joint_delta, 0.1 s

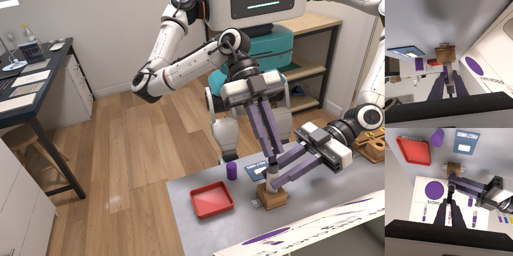R joints 50 33 -49 116 29 -87 48, 576 -128 173, 70 12 -71, -16 99 0, 14. L joints 84 10 -130 63 -133 -31 -136, 577 -126 81, 21 -92 -33, 97 22 0, 27. Torso joints 320. Base. Camera 947 -297 540, -81 1 -59, 12 98 -14

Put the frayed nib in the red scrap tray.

R496547535527542500481486 L500500500501500501500473 B500500500
